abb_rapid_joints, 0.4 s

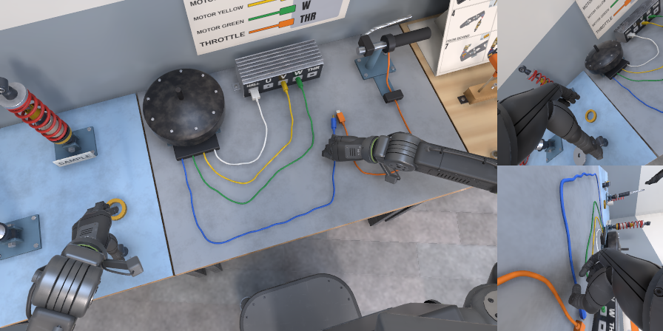R joints 57 64 -79 115 60 -29 -41, 512 -185 789, 60 -6 -80, 10 99 0, 8, tips 15 25 91, 15 54 91, 5 36 61, -8 33 53, -18 34 48. L joints 134 97 -111 135 80 -81 39, 392 346 1003, 0 0 -100, -100 0 0, 81, tips 13 10 103, 18 -89 104, 3 -90 105, -11 -90 102, -24 -88 86. Torso joints 629. Base. Camera 215 116 1678, 33 -7 -94, -28 -96 -3
T_ROB_R: MoveAbsJ [56.5,64.4,-78.9,114.5,60.4,-28.6,-40.6], vmax, fine, tool0;
T_ROB_R: g_MoveTo 7.5;
T_ROB_R: Set_thumb [14.6,25.0,91.1];
T_ROB_R: Set_index [15.1,53.8,91.3];
T_ROB_R: Set_middle [5.1,36.5,61.4];
T_ROB_R: Set_ring [-7.9,32.7,53.1];
T_ROB_R: Set_little [-17.9,33.7,48.0];
T_ROB_L: MoveAbsJ [134.5,96.6,-110.9,135.0,79.8,-81.2,39.4], vmax, fine, tool0;
T_ROB_L: g_MoveTo 80.6;
T_ROB_L: Set_thumb [12.6,10.3,103.3];
T_ROB_L: Set_index [17.7,-89.1,104.2];
T_ROB_L: Set_middle [3.4,-89.6,105.2];
T_ROB_L: Set_ring [-10.5,-90.1,102.1];
T_ROB_L: Set_little [-23.7,-87.9,85.7];
Set_torso [629.2];
Set_base [0.0,0.0,0.0];

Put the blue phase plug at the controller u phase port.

T_ROB_R: MoveAbsJ [65.0,58.1,-78.5,101.3,87.7,-33.5,-67.6], vmax, fine, tool0;
T_ROB_R: g_MoveTo 10.9;
T_ROB_R: Set_thumb [14.6,22.3,90.6];
T_ROB_R: Set_index [14.8,56.5,91.4];
T_ROB_R: Set_middle [4.8,36.2,61.7];
T_ROB_R: Set_ring [-7.9,32.9,54.7];
T_ROB_R: Set_little [-17.8,33.8,48.5];
Set_base [0.1,0.0,0.0];
